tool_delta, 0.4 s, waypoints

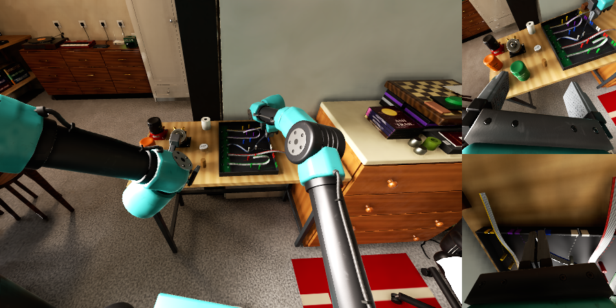R 195 611 784, 8 97 22, 11 22 -97, 2. L -154 434 409, 10 46 88, 89 36 -29, 94. Camera 1505, 0 69 72, 100 0 0

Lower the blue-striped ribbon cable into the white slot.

R521543498483490518498
